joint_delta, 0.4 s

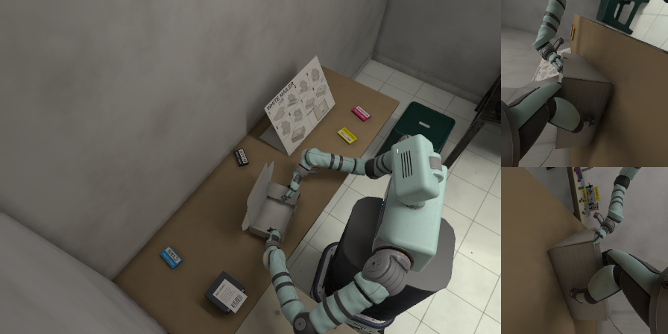R joints 15 15 -8 97 88 -80 -69, 469 -105 39, 50 27 -82, -10 96 25, 40, tips 13 20 105, 18 76 105, 3 70 105. L joints 42 53 -64 98 90 -23 -64, 477 119 25, 53 -17 -83, 8 99 -15, 5, tips 11 -31 104, 17 -48 104, 3 -49 105. Torso joints 285. Base. Camera 260 633 1542, 24 -46 -86, -93 -36 -6

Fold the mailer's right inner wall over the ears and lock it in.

R494496514478544511427495t500504500i500499500m500499500 L493494500494485511490495t502484494i499508497m500507497 B500500500
